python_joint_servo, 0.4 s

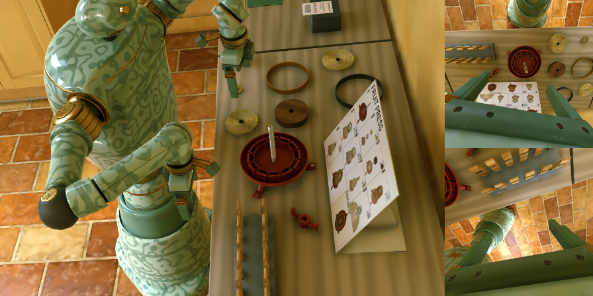R joints 118 68 -98 122 -115 118 -1, 380 -304 308, -1 1 -100, 25 -97 -2, 110. L joints 132 13 -98 87 -92 113 -139, 415 14 429, 0 0 -100, -8 100 0, 110. Torso joints 366. Base. Camera 930 -1069 1489, -33 59 -74, 93 35 -13
right.servo_j([2.064, 1.184, -1.714, 2.122, -2.010, 2.065, -0.011])
right.gripper.move(0.110)
left.servo_j([2.309, 0.220, -1.713, 1.524, -1.598, 1.970, -2.433])
left.gripper.move(0.110)
torso.move(0.366)
base.move(0.000, 0.000, 0.000)

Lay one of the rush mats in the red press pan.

right.servo_j([2.065, 1.184, -1.715, 2.122, -2.010, 2.067, -0.012])
left.servo_j([2.258, 0.511, -1.787, 1.764, -1.683, 1.892, -2.040])
